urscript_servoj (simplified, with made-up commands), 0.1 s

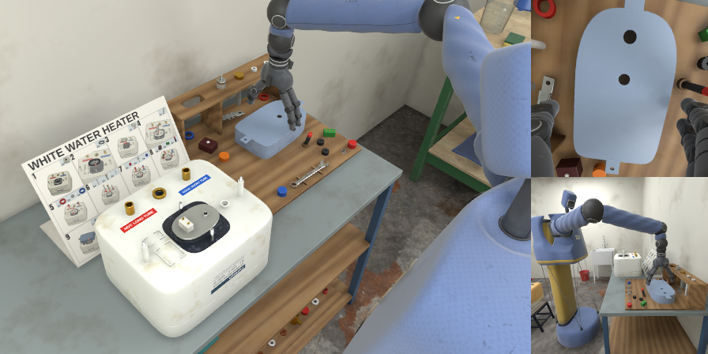R joints 101 42 -115 73 -73 12 -69, 915 -440 111, 2 0 -100, -98 -18 -2, 152, tips 0 -92 177, 15 91 178, -15 91 178. Torso joints 703. Base. Camera -12 527 1113, 50 -52 -70, -67 -74 7
servoj([1.7549, 0.7248, -2.0111, 1.2746, -1.2815, 0.2088, -1.2005])
rq_move(0)
set_thumb([0.000, -0.092, 0.177])
set_index([0.015, 0.091, 0.178])
set_middle([-0.015, 0.091, 0.178])
set_torso([0.703])
set_base([0.000, 0.000, 0.0000])

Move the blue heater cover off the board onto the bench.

servoj([1.7670, 0.7181, -2.0522, 1.2692, -1.2547, 0.2381, -1.1370])
set_index([0.015, 0.090, 0.178])
set_torso([0.700])
set_base([0.000, 0.000, -0.0001])
